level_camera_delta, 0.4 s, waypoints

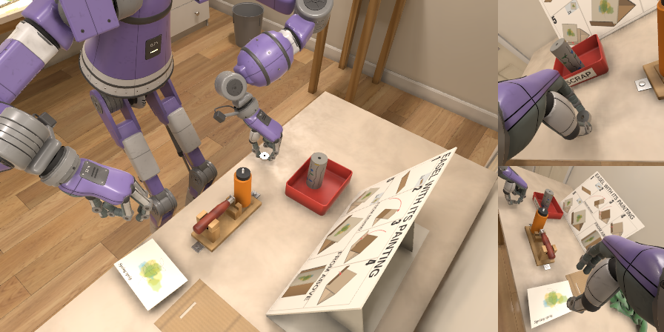R -220 581 418, 0 100 0, 100 0 1, 51, tips 15 14 124, 24 80 125, 7 80 125, -10 40 66. L 60 767 748, 1 100 0, -94 1 34, 10, tips 15 -28 125, 15 -62 125, 6 -44 67, -10 -40 59. Base. Camera 803, 1 74 68, 100 -2 0

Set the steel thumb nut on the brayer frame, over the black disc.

R500500500500500500499t500500500r500500499 L476429443500477500490t501486496i501512497m500500497r500499498
